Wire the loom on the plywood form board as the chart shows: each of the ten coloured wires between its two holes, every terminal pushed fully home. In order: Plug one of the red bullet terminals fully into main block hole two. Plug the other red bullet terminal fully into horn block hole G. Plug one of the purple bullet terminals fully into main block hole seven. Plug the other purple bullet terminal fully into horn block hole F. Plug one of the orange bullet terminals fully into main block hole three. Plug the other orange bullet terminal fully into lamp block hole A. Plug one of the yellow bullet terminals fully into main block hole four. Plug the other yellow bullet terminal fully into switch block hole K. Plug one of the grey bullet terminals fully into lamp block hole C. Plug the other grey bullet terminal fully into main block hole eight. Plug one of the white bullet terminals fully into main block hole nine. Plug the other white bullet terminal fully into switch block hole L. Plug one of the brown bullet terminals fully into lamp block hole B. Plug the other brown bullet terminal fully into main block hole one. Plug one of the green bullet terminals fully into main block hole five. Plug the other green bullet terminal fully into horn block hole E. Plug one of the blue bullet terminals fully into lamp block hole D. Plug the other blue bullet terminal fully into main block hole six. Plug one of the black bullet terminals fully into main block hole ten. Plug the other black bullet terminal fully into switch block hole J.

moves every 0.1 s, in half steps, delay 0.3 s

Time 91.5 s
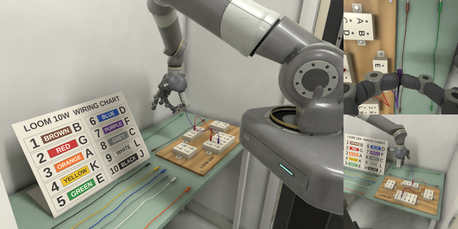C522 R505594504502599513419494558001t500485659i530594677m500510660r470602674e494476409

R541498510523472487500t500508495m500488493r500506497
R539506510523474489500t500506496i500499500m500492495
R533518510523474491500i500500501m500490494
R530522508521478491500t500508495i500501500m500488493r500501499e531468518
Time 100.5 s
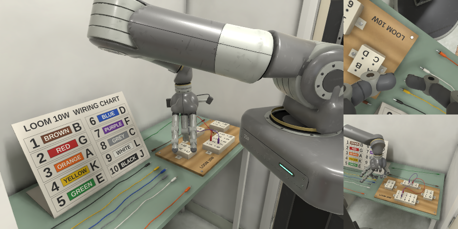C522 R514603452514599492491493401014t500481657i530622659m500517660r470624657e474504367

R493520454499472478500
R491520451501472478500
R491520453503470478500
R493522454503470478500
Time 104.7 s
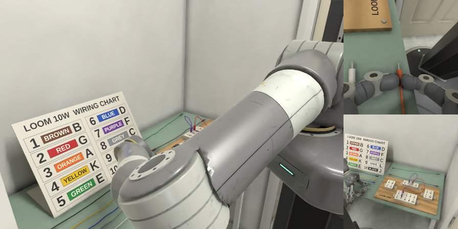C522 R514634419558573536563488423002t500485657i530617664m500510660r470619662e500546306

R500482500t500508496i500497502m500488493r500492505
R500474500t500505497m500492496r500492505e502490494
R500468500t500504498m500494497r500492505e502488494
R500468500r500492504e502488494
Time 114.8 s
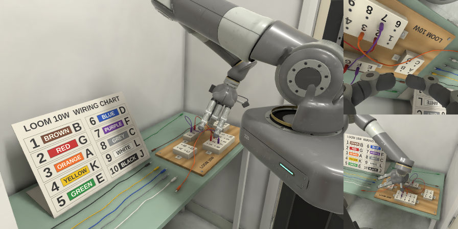C522 R538600478464593499472488405014t500480658i530624657m500517660r470623659e498485425

R478498463489530481500
R478498463489530481500
R476500463487530483500
R476502463485530485500
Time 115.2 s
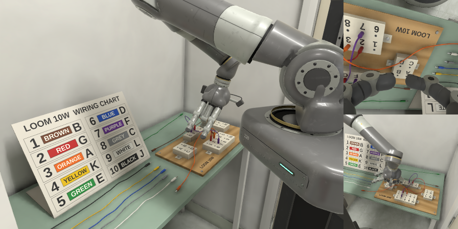C522 R534600470478598500449488415014t500480658i530624657m500517660r470623659e488484409

R478504465485530485500e482508457
R478506465485530485500
R478508463483530485500
R478508465483530487500
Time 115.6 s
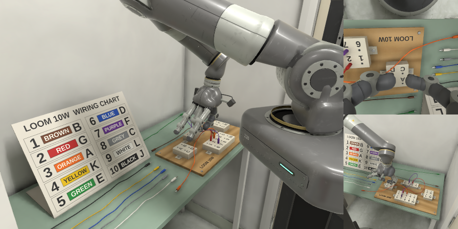C522 R529600462489599494429488431014t500480658i530624657m500517660r470623659e484484397

R478508467481530489500
R478510465480532491500
R480512465480532493500
R480512465480530493500
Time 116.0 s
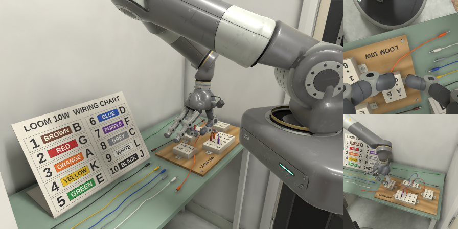C522 R524602453497598483414488451014t500480658i530624657m500517660r470623659e482485392

R480514467478530493500
R478516467478530495500e506504526
R480516467478532497500e508504531
R482518469480532499500e512504537
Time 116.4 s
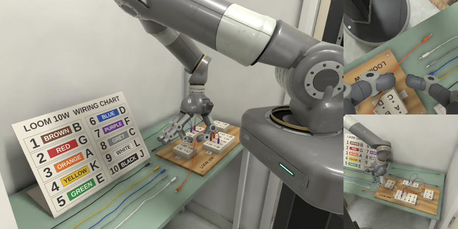C522 R520604445497595469404489474014t500480658i530624657m500517660r470623659e483484394

R482520469480530501500e514502541
R482522469478530503500e515506547
R484524471478532503500
R486528473480532503500
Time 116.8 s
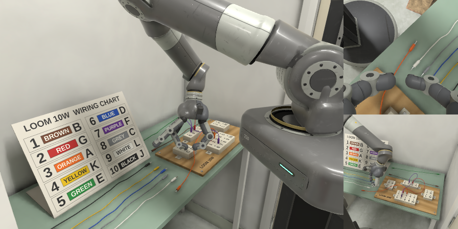C522 R515608438490589456401489500014t500480658i530624657m500517660r470623659e485484401

R485530475480530505500
R487534477480530507500
R489536481481530509500
R493538488486524507500
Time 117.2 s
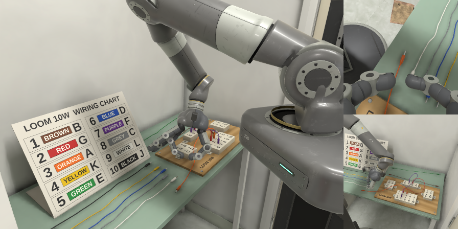C522 R512614431477581446404489525014t500480658i530624657m500517660r470623659e489487412

R496536492490516505500
R498522496496508504500
hold
hold
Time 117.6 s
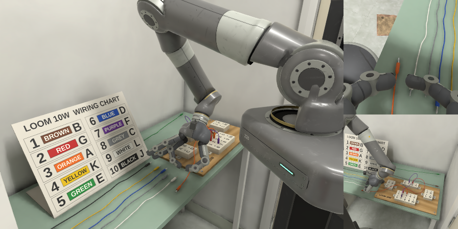C522 R509622428463573442410488543014t500480658i530624657m500517660r470623659e494494424

R496506494
R495516488
R489528479
R487536475e483528489
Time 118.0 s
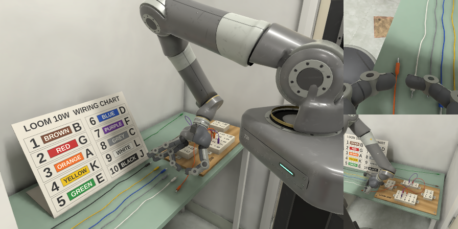C522 R509624428462572443411488544014t500480658i530624657m500517660r470623659e494495425

R489536477
R493530484
R496522492
R498514498
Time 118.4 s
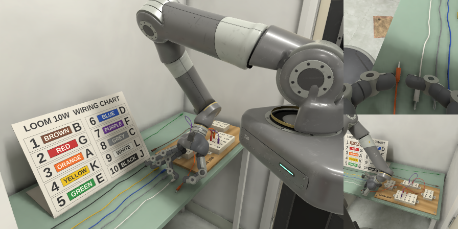C522 R507631423462572442411488544014t500480658i530624657m500517660r470623659e491500424

R500508500
R500506500
Rr500502498
Rt500500501r500502498
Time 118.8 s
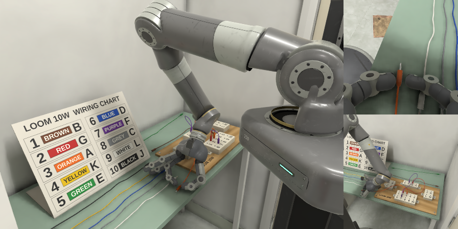C522 R506634422462572443411488544014t500480658i530624657m500517660r470623659e491503424

hold
Rr500503497
Rt500503501m500496500r500502498
Rt500504501m500495500
Rm500495500r500501499
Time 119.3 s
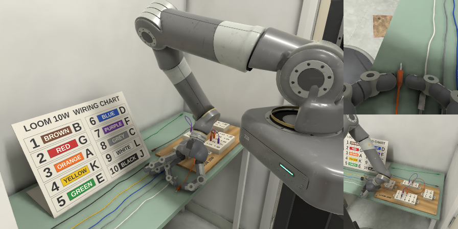C522 R506634422462573443411488544013t500481657i530624657m500517660r470623658e491503424

Rt500504501m500495500
Rm500495500
Rt500503501m500495500
Rt500499500m500499499
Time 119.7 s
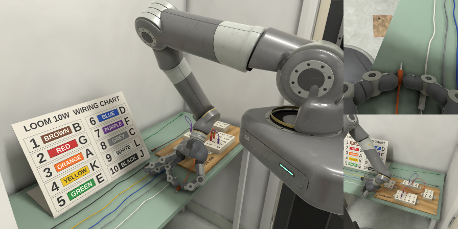C522 R506634422462573443411488544005t500484657i530624657m500513660r470623658e491503424

R500500500t500503498i500497503m500493496r500499500
R500496500t500507496i500493506m500487492r500496503
R500486500500500498500t500509495m500484491r500492506
R500478500i500492506r500492506
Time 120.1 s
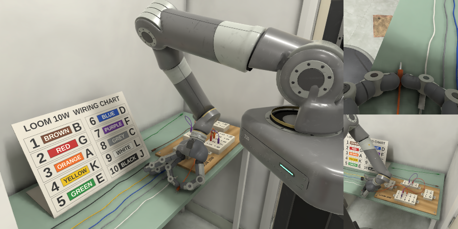C522 R506634422462573443411488544002t500486658i530624657m500511661r470623659e491503424

R500472498i500492506r500494504
R500466498t500507496i500492506m500489493r500498502
R500472500t500504497i500492505m500492495
R500480500i500492505r500502499
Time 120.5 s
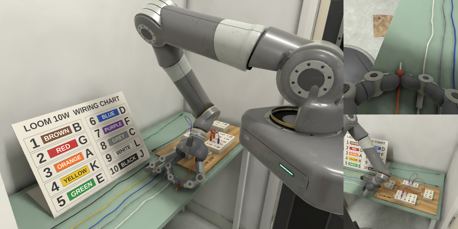C522 R506631422462573443411488544001t500485658i530616664m500510661r470610669e491499422

Ri500492505
R500496500i500492505
Ri500492504
R500500500
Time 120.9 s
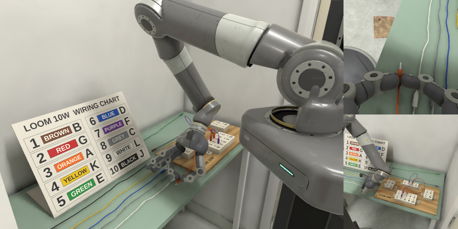C522 R506625422463573443411488544001t500485658i530607670m500510661r470609670e491494421

R500498502502500500500t500505497
R501486514510492495500i500496501
R501474526521486489500i500497501e472472434
R498470530527482486500t500506497m500491494e469468418
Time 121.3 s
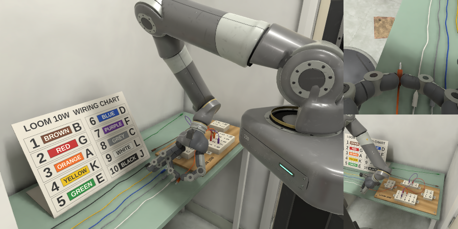C522 R506625422463573443411488544001t500485658i530598675m500510661r470607671e491494421

R498468532527480486500e473468418
R500468534527482488500t500507496m500489493e478472423
R502470536529482490500t500508495m500487492e480478423
R502470534529480492500t500509495m500486491
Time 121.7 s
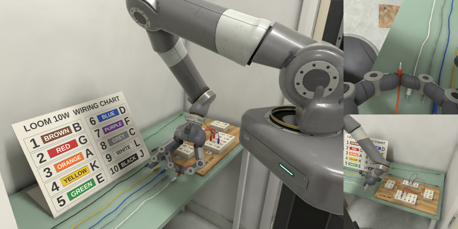C522 R507620427474584452406489532001t500485658i530595676m500510661r470607671e486487406

R500470534529480492500t500510494m500484490
R500472534531482492500t500511493m500482488
R500472536530482494500
R500472536530480496500
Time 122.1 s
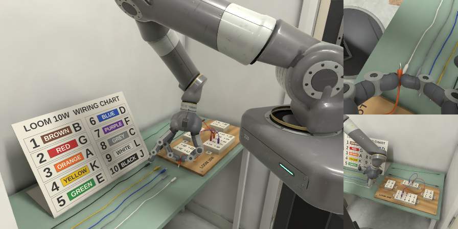C522 R507613436486594468402491516001t500485658i530595676m500510661r470607671e483483390

R500474536530480496500
R500476536530480498500
R502476538530480500500e493512448
R502476540530480500500t500510494m500484490r500501499
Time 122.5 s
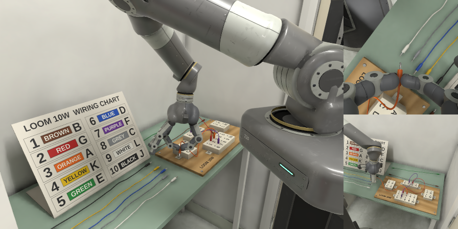C522 R507607444493599489400493500001t500485658i530595676m500510661r470607671e481482376

R502478538530480502500t500509495i500499501m500486491
R500480540530480504500t500508496m500488493
R502484542530482504500t500507496m500489493
R502488542530482506500t500506497m500490494e489526481
